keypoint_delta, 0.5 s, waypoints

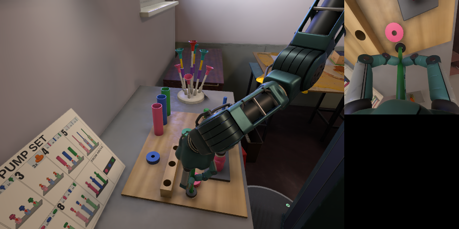R 51 457 334, 0 100 0, 47 0 -88, 6, tips 0 -15 136, 8 5 137, -9 5 136. Base. Camera 549, -1 56 83, 100 2 0

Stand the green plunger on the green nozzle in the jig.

R496428527502500493496500505t500506496i491495493m509495493 B500500500
